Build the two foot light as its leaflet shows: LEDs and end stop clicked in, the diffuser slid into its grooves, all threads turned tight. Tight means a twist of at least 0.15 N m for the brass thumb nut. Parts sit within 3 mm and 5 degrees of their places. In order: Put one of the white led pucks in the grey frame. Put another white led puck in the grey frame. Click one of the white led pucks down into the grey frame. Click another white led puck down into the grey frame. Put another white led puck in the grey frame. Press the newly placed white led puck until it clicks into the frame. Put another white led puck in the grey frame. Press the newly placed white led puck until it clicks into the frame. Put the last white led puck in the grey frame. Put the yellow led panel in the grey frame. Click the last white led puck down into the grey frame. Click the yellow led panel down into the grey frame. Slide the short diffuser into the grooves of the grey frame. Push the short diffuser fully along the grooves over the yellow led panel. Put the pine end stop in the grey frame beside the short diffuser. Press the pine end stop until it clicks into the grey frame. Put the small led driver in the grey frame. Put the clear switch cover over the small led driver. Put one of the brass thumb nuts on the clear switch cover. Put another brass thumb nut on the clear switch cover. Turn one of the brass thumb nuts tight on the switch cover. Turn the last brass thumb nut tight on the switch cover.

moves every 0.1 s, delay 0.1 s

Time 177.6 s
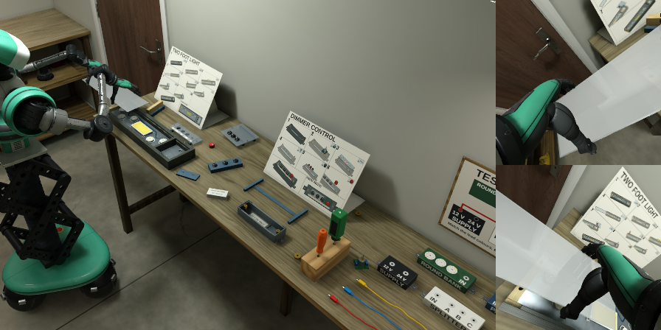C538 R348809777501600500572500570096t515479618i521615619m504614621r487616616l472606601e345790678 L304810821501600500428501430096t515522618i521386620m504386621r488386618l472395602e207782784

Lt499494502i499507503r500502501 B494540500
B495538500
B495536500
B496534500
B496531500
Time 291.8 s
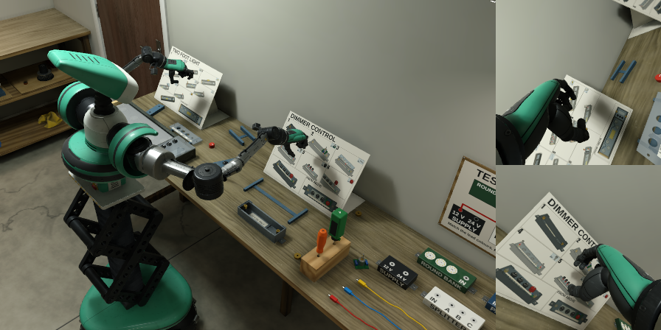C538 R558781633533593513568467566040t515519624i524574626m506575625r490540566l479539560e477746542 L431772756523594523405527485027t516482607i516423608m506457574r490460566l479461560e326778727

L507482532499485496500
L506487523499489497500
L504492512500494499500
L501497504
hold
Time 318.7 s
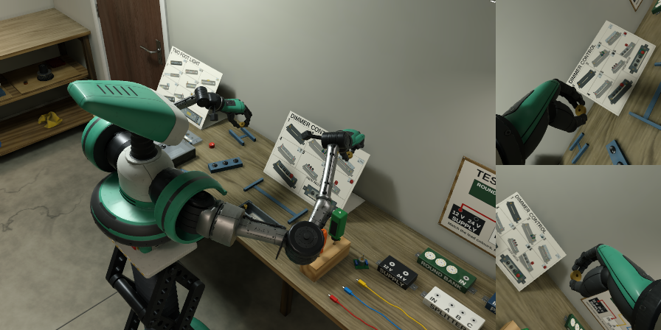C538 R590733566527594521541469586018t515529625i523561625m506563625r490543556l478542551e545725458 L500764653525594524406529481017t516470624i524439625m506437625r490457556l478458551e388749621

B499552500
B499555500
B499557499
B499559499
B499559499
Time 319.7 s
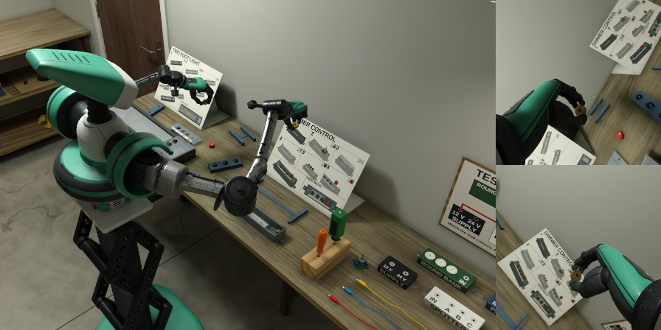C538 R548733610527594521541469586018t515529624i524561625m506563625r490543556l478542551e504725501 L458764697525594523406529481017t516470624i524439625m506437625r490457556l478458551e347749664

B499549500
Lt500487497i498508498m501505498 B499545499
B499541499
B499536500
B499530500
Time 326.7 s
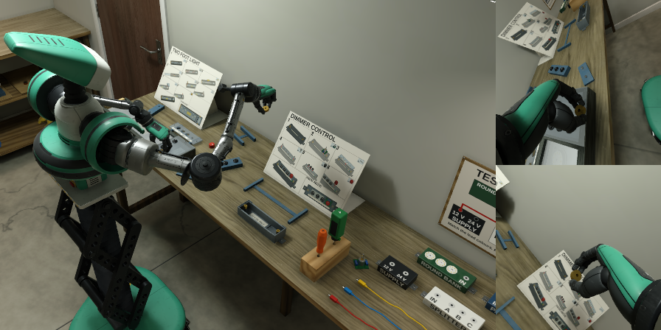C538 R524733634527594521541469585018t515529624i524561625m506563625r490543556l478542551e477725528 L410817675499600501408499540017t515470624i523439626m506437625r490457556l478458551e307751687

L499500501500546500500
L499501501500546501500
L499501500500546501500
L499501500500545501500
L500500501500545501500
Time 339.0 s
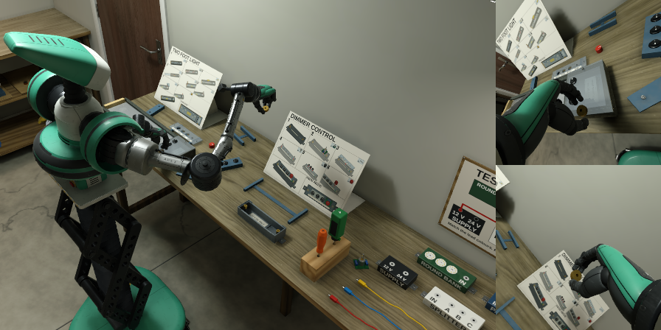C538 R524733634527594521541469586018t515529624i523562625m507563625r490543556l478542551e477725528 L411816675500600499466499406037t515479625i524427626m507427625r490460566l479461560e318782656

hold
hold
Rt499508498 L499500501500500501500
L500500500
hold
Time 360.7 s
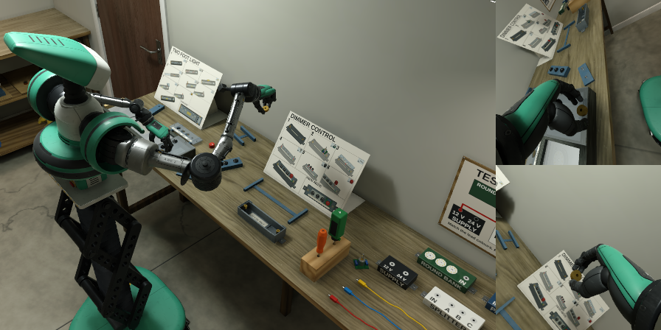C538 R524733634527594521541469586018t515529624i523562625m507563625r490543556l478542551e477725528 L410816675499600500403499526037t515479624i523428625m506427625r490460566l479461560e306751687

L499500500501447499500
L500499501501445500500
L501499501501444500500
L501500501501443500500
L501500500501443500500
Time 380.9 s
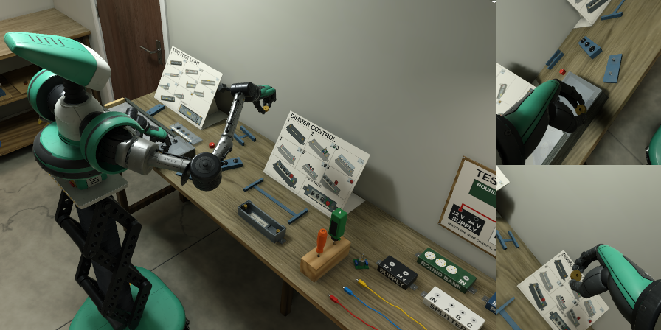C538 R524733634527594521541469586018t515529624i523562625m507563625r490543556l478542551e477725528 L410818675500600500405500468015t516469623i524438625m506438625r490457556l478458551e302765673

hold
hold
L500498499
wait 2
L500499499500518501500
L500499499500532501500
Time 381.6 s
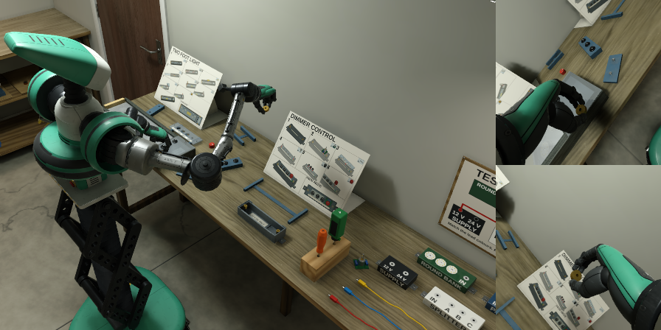C538 R524733635527594521541469586018t515529624i523562625m507563625r490543556l478542551e477725528 L410818675500600500405500468015t516469623i524438625m507438625r490457556l478458551e302765673

L499498500500524500500t501474490i497514495m498514494
L499498500500509499500t500477491i497513495m498512495
Lt499479492i497513495m499511495
Lt500475491i498514495m500512495
Lt500472489i498516494m500514494
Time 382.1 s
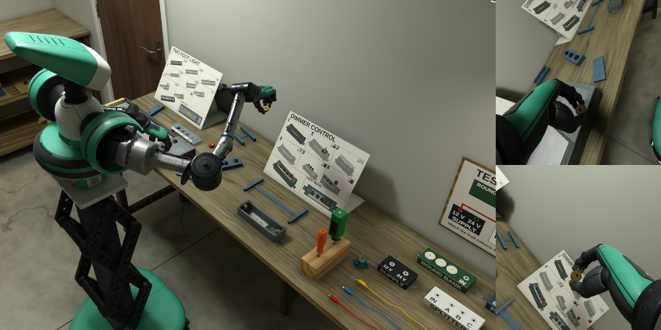C538 R524733634527594521541469586018t515529624i523562625m507563625r490543556l478542551e477725528 L410818675500600500400500498016t516469623i523438625m506438625r490457556l478458551e302759679

Lt500471487i497517493m500515493
L500499500500507500500
L500499499500520501500
L499498500500521500500
L499498500499512500500
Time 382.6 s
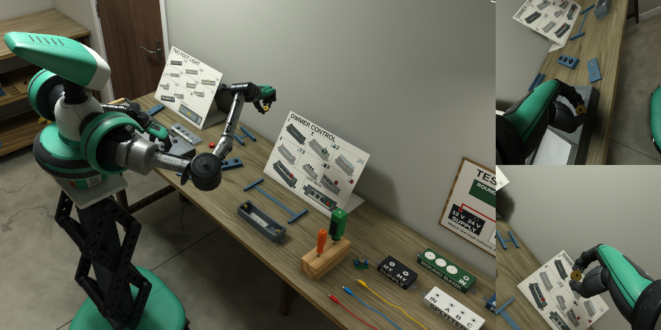C538 R524733634527594521541469585018t515529624i523562625m507563625r490543556l478542551e477725528 L410818675500600501401500515016t516469623i523438625m507438625r490457556l478458551e304757681

hold
hold
hold
L499499500500513500500
L499499500500523500500
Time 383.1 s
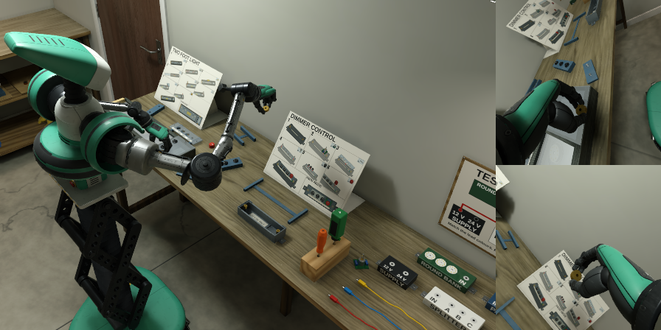C538 R524733634527594521541469586018t515529624i523562625m507563625r490543556l478542551e477725528 L410818675500600500403500523015t517469623i523438625m507438625r490457556l478458551e304756683

L500498500500518500500
Lt497471488m499514494
hold
hold
Lt495471487m499513494
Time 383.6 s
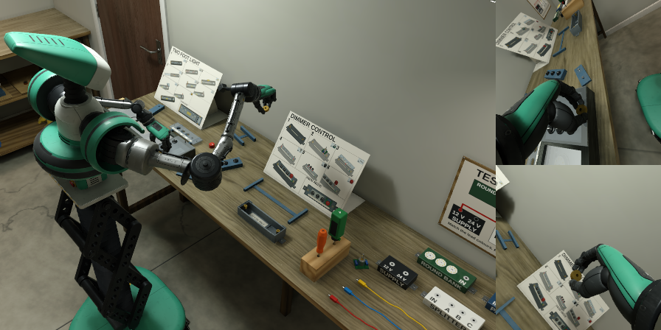C538 R524733635527594521541469586018t515529624i523562625m507563625r490543556l478542551e477725528 L410818675500600500409500542015t519469624i523438625m507439625r490457556l478458551e307756684

L500498500500503500500
L500499500501513500500
L500499500501522500500
L500498500500518500500t494471487m500512494
hold
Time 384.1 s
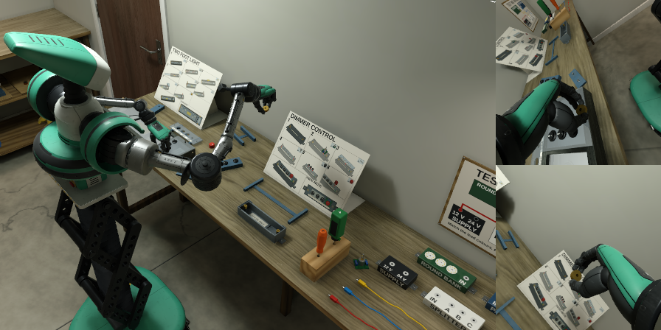C538 R524733634527594521541469585018t515529624i523562625m507563625r490543556l478542551e477725528 L410818675500600500420500560015t519469624i523437625m506440625r490457556l478458551e310756685

hold
Lt492471487
hold
hold
hold
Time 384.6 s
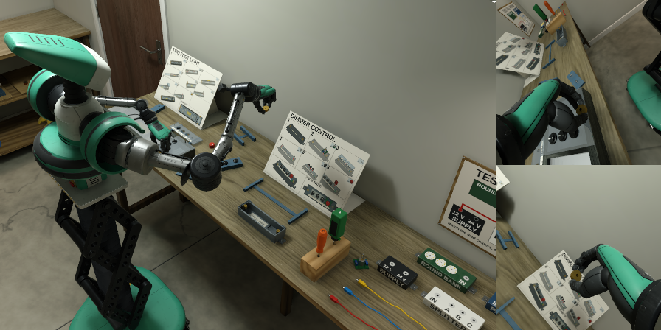C538 R524733634527594521541469586018t515529624i523562625m507563625r490543556l478542551e477725528 L410818675500600500421500562015t518469624i523437625m506439625r490457556l478458551e311756685

L500498500
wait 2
L500498500500510500500t491471487
L500498500500519500500
L500498500500515500500
hold
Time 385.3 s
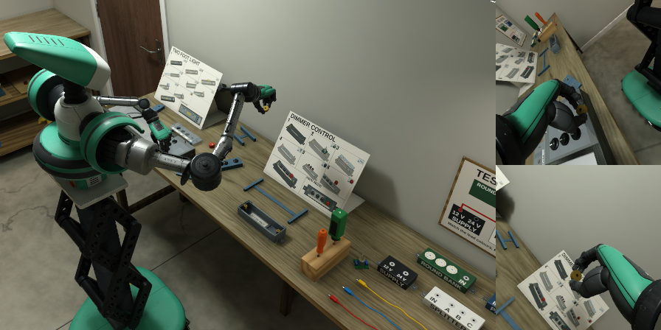C538 R524733634527594521541469586018t515529624i523562625m507563625r490543556l478542551e477725528 L410818675500600500432500573016t517469624i523437625m506439625r490457556l478458551e314757686

hold
Lt513475491i498519494m499513494
Lt512490497m499511495
Lt511489496i498513495m498513494
Lt509488495i498512495m498515493
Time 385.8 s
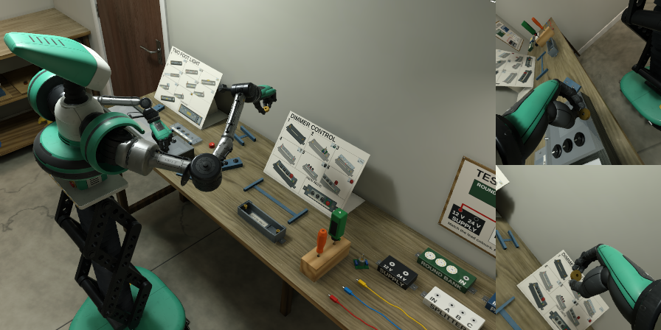C538 R524733634527594521541469585018t515529624i523562625m507563625r490543556l478542551e477725528 L411817675501600500434501575000t509448617i523447623m507443624r490457556l478458551e315758686

L498499503t508490496i499510496m499515493
L498496503t507497500i500507498m500512495
L498492502t506501502i499504499m499511496
L498490502t505504503i499501501m498508497
L499490501t505504503i500499501
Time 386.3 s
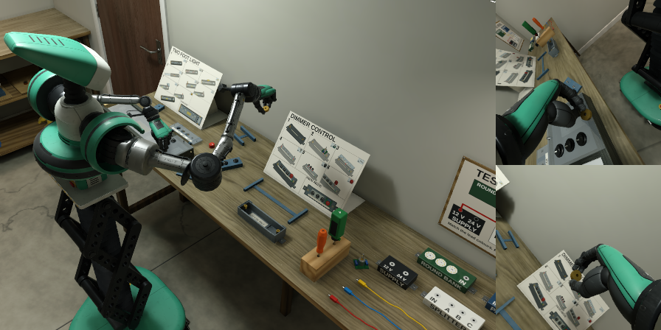C538 R524733634527594521541469586018t515529624i523562625m507563625r490543556l478542551e477725528 L410815675500600500434500575000t511450619i522451623m507444626r490457556l478458551e315757686

Lt504512505i501494502m499503499r500501502l500501502
Lt504506505i501499502m500506499r500503510l501503509
Lt503504503
L500500500i500502500m500501500
Lt501495498i499503498m499504498r500500501l500500501
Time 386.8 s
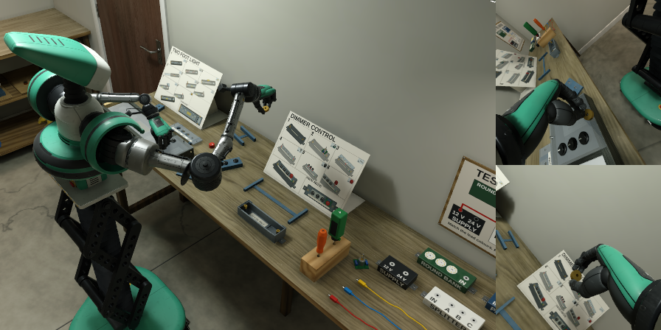C538 R524733634527594521541469586018t515529624i523562625m507563625r490543556l478542551e477725528 L410813676500600500433500575000t515459625i524448626m507448626r490460565l479461559e315756687

L500499500t501493498i499504499r500500497l500499498
Lt501495499i500502500l501500497
Li500502499r500500497l501500497
Lt500496499m500502499r500499498l500499498
hold
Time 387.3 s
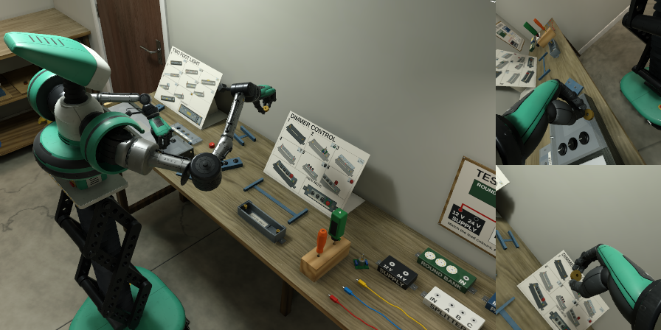C538 R524733634527594521541469586018t515529624i523562625m507563625r490543556l478542551e477725528 L410813676500600500433500575000t515458624i524449625m506449625r490460562l479461556e315756687

Li499502499
hold
L499501500
hold
Lr500500499
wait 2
L500492500t501497499m500502499
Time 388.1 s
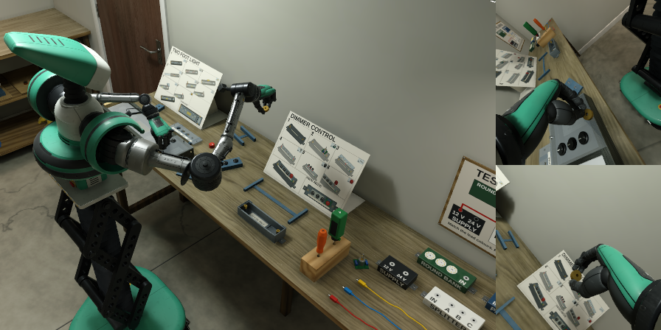C538 R524733634527594521541469586018t515529624i523562625m507563625r490543556l478542551e477725528 L410813676500600500433500575000t515458624i523449625m506449625r490459561l479460555e315756687

L500483500t501505500i501494501m500494500r500500502l500500501
L500476500t500516500i502483501m500483500l500500502
L500473500t500522500i501480500m500478500r500500502
L500473500i499483499r500500502l500500502
L499478500r500500502
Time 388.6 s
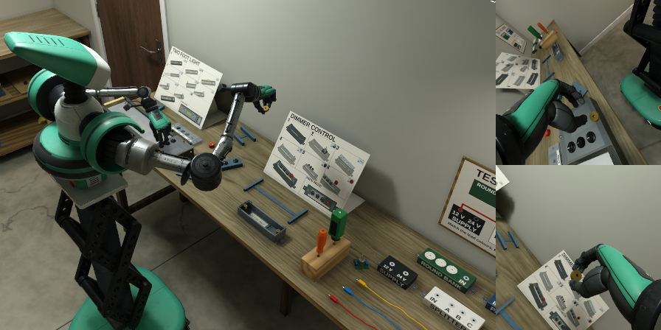C538 R524733634527594521541469586018t515529624i523562625m507563625r490543556l478542551e477725528 L410803676500600500433500575029t515475625i525432626m506430625r490459563l478460557e314753688

L499488500r500500502
Lr500500502l500500501
hold
Ll501501501
L500499500
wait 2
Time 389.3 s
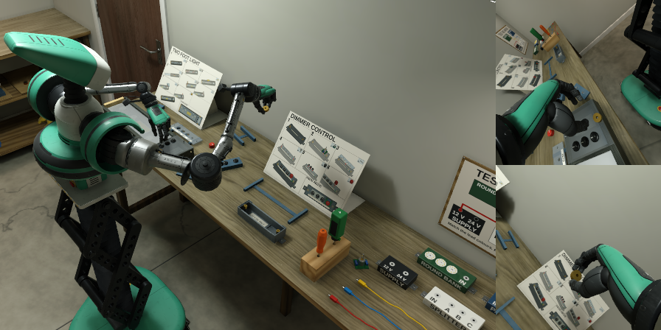C538 R524733634527594521541469586018t515529624i523562625m507563625r490543556l478542551e477725528 L410798676500600500433500575040t515481624i523425625m506426625r490459566l479461559e314752689

L500500500
L500500500500499500500t500499500i500501500m500501500
L500502500500496500500t500496499m500502499
L499505500500491500500t500499500m500501500
L498507501500487500500t500497500m500502500
L498509501500484499500t501492499i500503500m500504499r500500498l500500498
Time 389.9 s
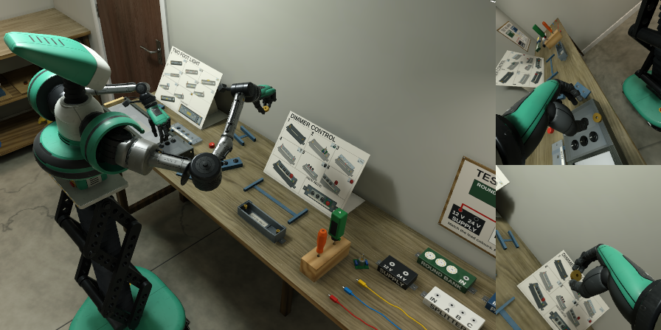C538 R524733634527594521541469586018t515529624i523562625m507563625r490543556l478542551e477725528 L410799676500600500429500570037t515478624i523426625m506427625r490459566l479461559e312751689

L498509502500482499500t500501500i500501500m500499500r500501500l500500501
L498510501500481500500l500500501
L499510501500482500500r500500501
L499510501500482500500
L498509502500481500500
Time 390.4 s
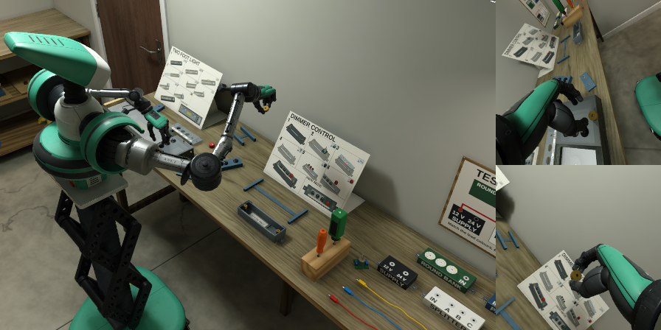C538 R524733634527594521541469586018t515529624i523562625m507563625r490543556l478542551e477725528 L409804676500600500410500544036t515479624i523427625m506427625r490460566l479461560e305750687

L498509501500481500500
L498509501500482499500
L499509502500482499500
L499509502500483500500
L499510501500485500500
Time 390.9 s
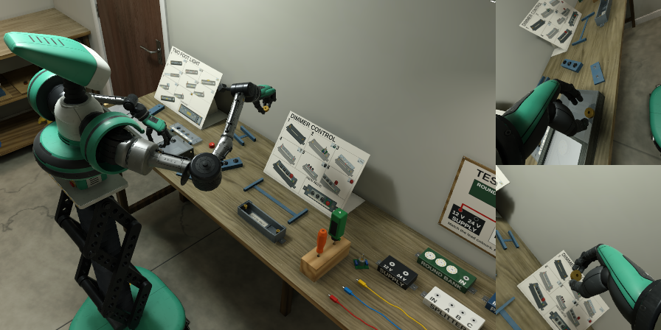C538 R524733634527594521541469586018t515529624i523562625m507563625r490543556l478542551e477725528 L408810677501600500401501511037t515479624i523427625m506427625r490460566l479461560e301751684

L499514500500490500500
L499515499
L499510500
hold
L500501500
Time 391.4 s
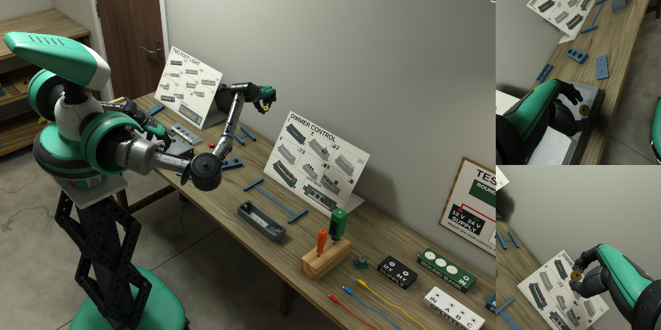C538 R524733634527594521541469586018t515529624i523562625m507563625r490543556l478542551e477725528 L408816677501600500400501496037t515479624i523427625m506427625r490460566l479461560e300754682

hold
hold
L500499500
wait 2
L500502499t500498500i500501500m500502500
L500505498t500495500i500504500m500504500
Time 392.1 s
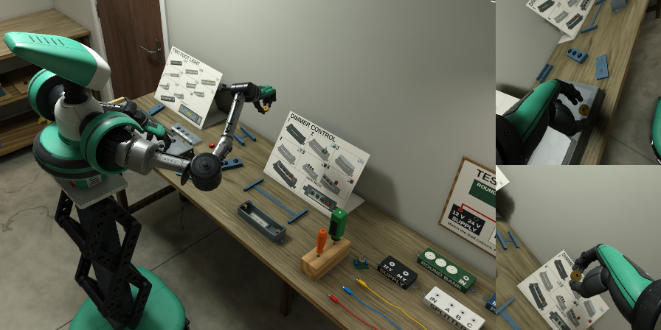C538 R524733634527594521541469586018t515529624i523562625m507563625r490543556l478542551e477725528 L408816677501600500400501496037t515479624i523427625m506427625r490460566l479461560e300754682

Lm500504500
Lt500496500i500504500m500504500
Lt500497500i500504500m500504500
Lt500497500m500504500
Lt500497500i500504500m500504500
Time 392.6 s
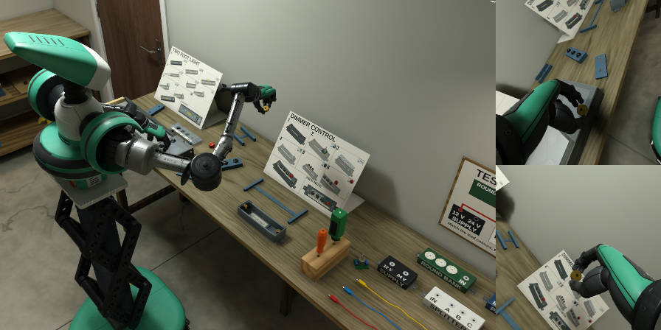C538 R524733634527594521541469586018t515529624i523562625m507563625r490543556l478542551e477725528 L408818677501600500400501496025t515473624i523433625m506433625r490460566l479461560e300755681

Lt500497500i500504500m500504500
Lt500497500i500504500m500504500
Lt500501500i500499500m500505500
L499500500t500499500i500501500m500501500
Lt501487496i499507498m500505497r500500499l500500499
Lt502477492i498512496m499510495r500500497l500500497
Lt502477492i498512496m499511495l501500497
L500500500500506500500i498512496r500500497
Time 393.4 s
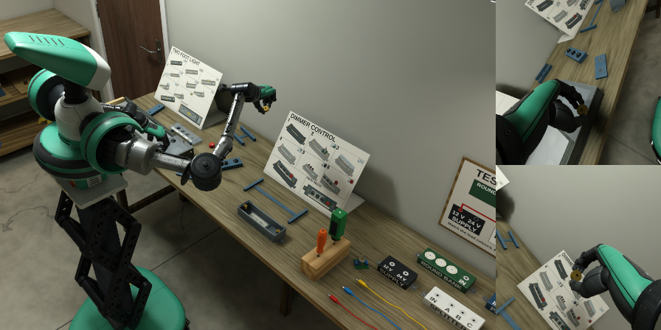C538 R524733634527594521541469586018t515529624i523562625m507563625r490543556l478542551e477725528 L408818677501600500400501496017t515469624i524436625m506438625r490460565l479461559e300755681

L500500500500517501500i498513496r500500497l501499498
L500499500500519500500l500500498
L500499500500511500500t501478492r500500497l500500498
Lt500477492l500500498
Lt500474490i498515495m500511495r500499497l500499498
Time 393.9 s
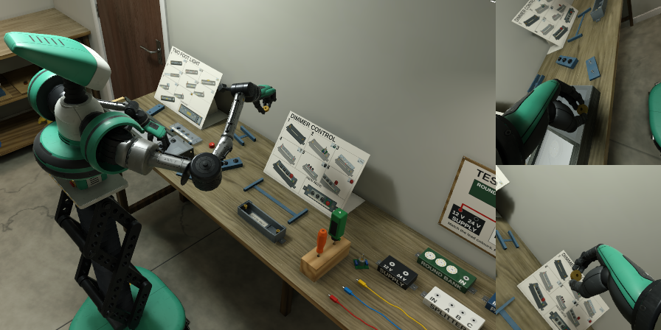C538 R524733635527594521541469586018t515529624i523562625m507563625r490543556l478542551e477725528 L408818677500600500401500516016t517469624i523436625m505440624r491460560l479460555e302752684

Lt500471488i498517494m500512494l500499498
L500500500500504500500t500470487i498518494m500513494l500499498
L500500500500511500500r499499498
L500500500500513500500t499470487l500499499
Lr499499499l500499499
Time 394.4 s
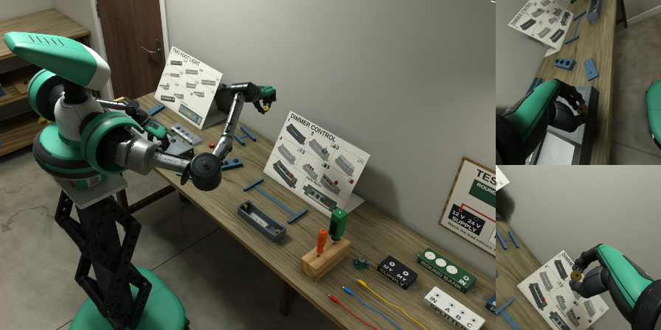C538 R524733634527594521541469586018t515529624i523562625m507563625r490543556l478542551e477725528 L408818677500600500403500524015t518468624i525436625m505440624r490459557l478459552e303752684

hold
hold
L500499500500508500500t496470487i496518493r500499500
L500499500500513500500
L500499499500510500500
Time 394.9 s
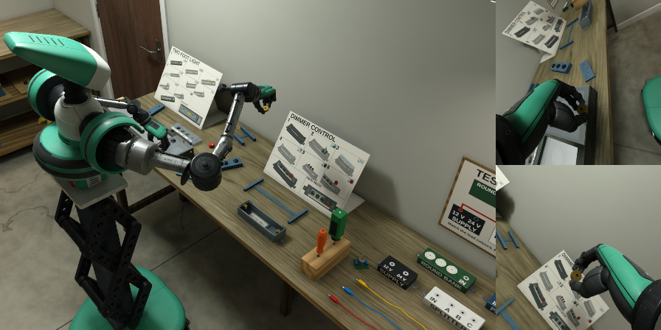C538 R524733634527594521541469586018t515529624i523562625m507563625r490543556l478542551e477725528 L408818677500600500406500533014t519468624i524436626m504441624r490458556l478458551e304752685

hold
Li498520492m501510495
hold
L499499498500502500500
L499499499500506500500
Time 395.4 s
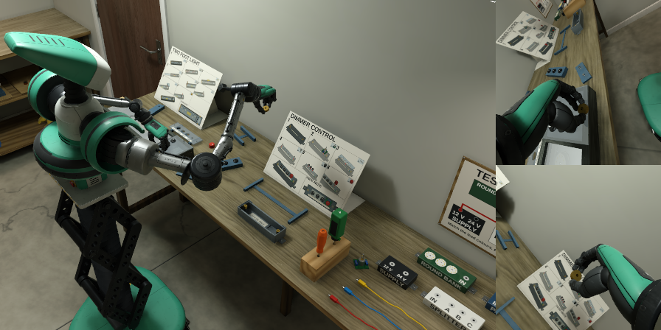C538 R524733635527594521541469586018t515529624i523562625m507563625r490543556l478542551e477725528 L408818678501600500409501541013t512467623i525436625m506442624r490457556l478458551e305752686

L499500499500510501500t511479491i496518494m499509496
L498502501500508501500
Lt509486494i497512496
Lt507490496i498508497m500510496
Lt504497500i499505499m501508498r500500501l501501501
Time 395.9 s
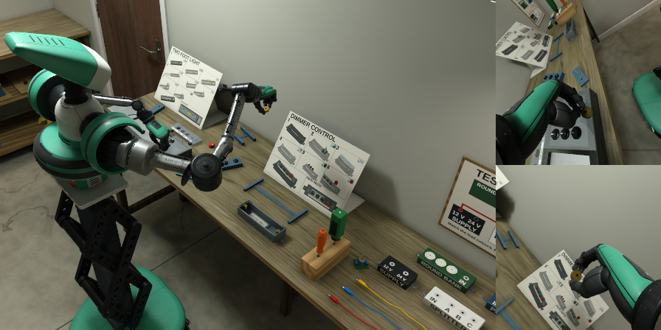C538 R524733634527594521541469585018t515529624i523562625m507563625r490543556l478542551e477725528 L409817677501600499414501551000t512450618i523446623m505444624r490457556l478458551e307753686

Lt504499500m501507498r500500502l501501502
Lt504498500m500508497
Lt504497499i499506498m500509496r500501501
Lr500501501l500500501
hold
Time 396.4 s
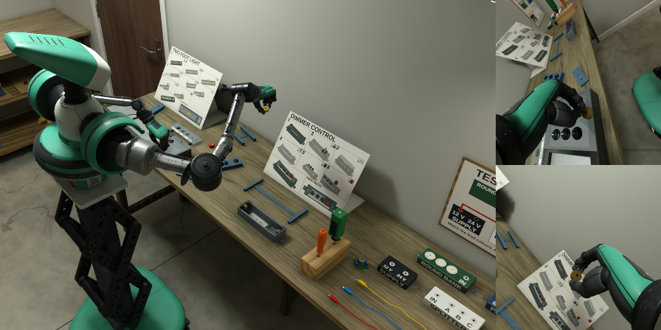C538 R524733634527594521541469585018t515529624i523562625m507563625r490543556l478542551e477725528 L409817677501600499414501551000t513451619i523446624m506445625r490458558l479459553e307753686

L497501502t503496499
L497497502r500499499l500500499
L497492502t501511505i500496502m499501501r500501506l501502505
L498490501t501507504m499505500r500502507l501502506
L500491500t501504503i500496501r500501506
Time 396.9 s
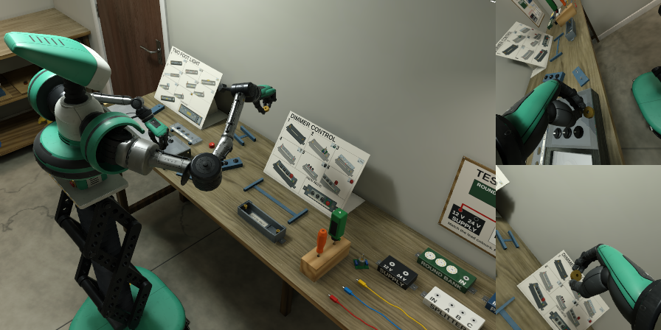C538 R524733634527594521541469586018t515529624i523562625m507563625r490543556l478542551e477725528 L408815677500600500414500551000t514456622i524445625m506445626r490459562l479461556e307752686

L500495500t501499501l500500502
Lt501497499i500504499m500502499
Lt501493497i499507499m500504498r500500497l500499498
Li499506499l501500497
Lt500495498i499503499r500500497l501499497
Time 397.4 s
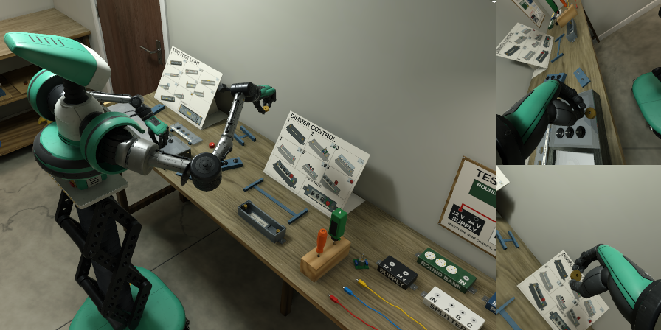C538 R524733634527594521541469586018t515529624i523562625m507563625r490543556l478542551e477725528 L408813677500600500414500551000t515457623i523447625m506449625r490460564l479461558e306751687

Lt500499500i500500499m500502499r500500497l501500498
Ll500500498
Lr500499498l500499498
Li500501500l500499499
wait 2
L500487500t500500499i500499500m499500499r500500501l500500501
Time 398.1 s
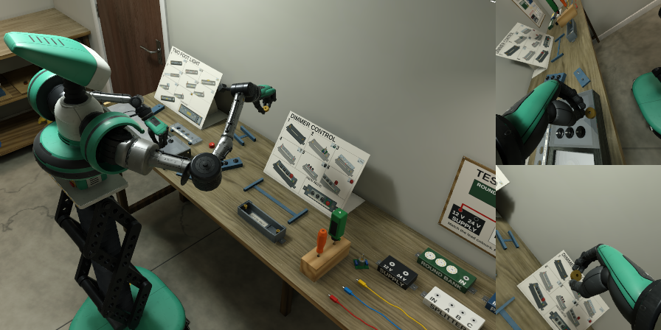C538 R524733634527594521541469586018t515529624i523562625m507563625r490543556l478542551e477725528 L408813677500600500414500551000t515458624i523447625m507449625r490459560l479459554e306751687

L500475500t500508500i501492501m500491500r500500502l500500502
L499470500t500518501i502483501m501481501r500502503
L499473500t500521501i500481501m500479501r500502504l500500502
L500483500i499487500r500501503
Ll500500502
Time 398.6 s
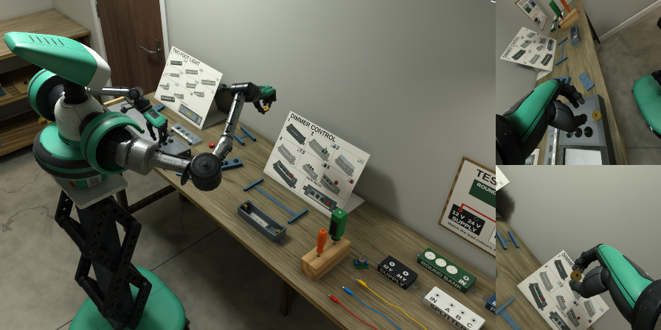C538 R524733634527594521541469586018t515529624i523562625m507563625r490543556l478542551e477725528 L408802677500600500414500551027t515474625i525431626m507432626r490461563l478460556e305747688

Lr500499501
L500500500r500499501l501501502
hold
Ll500501501
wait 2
R491509502499497500500 L502493507502497497500
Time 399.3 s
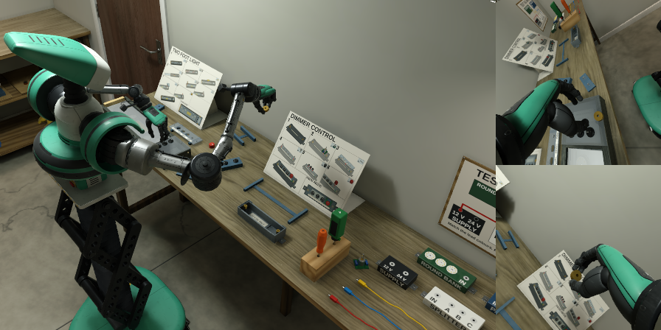C538 R524733634527594521541469586018t515529624i523562625m507563625r490543556l478542551e477725528 L408801677500600500414500551040t515481624i523426625m506426626r490460566l478461560e305747689

R482520504499493499500 L504486514504494494500
R472530506498489499500 L505480520505491492500
R466536507497487499500 L507476525506489490500
R463540508497486499500 L509472529506487490500
R463541508498486499500 L511469531505486490500
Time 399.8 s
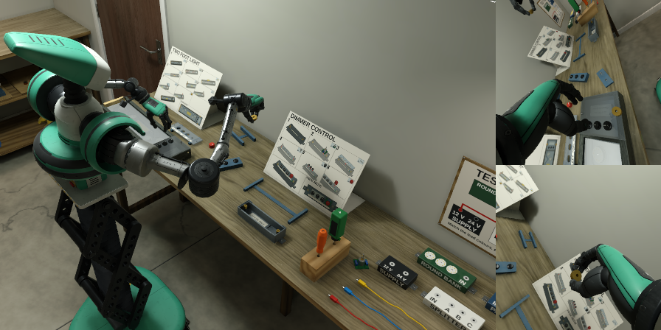C538 R511747637525594522526471592018t515529624i523562625m507563625r490543556l478542551e476728524 L411791687513599509408508538040t515481624i523426625m506426626r490460566l478461560e301742689

R464541508498486499500 L512467534504485492500
R464541508498486499500 L513465536502484494500
R464541508498486499500 L513465537500483495500
R463541508498486499500 L514464537500484495500
R463541508498486499500e499510505 L514464538500484496500
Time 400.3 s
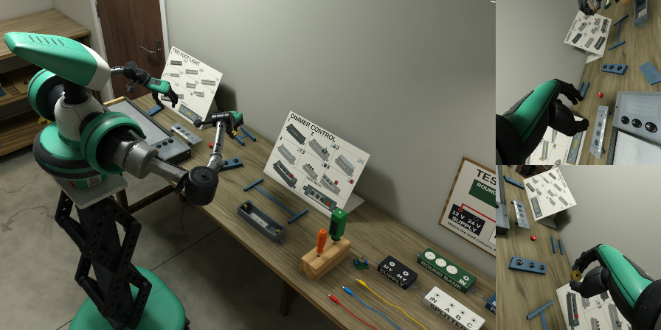C538 R491769641522594525500475597018t515529624i523562625m507563625r490543556l478542551e473734522 L418773707520596518402519510040t515481624i523426625m506426626r490460566l478461560e302739690

R463540508498486499500 L513464538499484496500
R464540508498486499500 L513465537499484495500
R464540508498486499500t499509498i500496499m499495498 L513465537499484495500
R464540508499486499500 L513465537499484495500
R465539508499486499500 L513466535500485495500
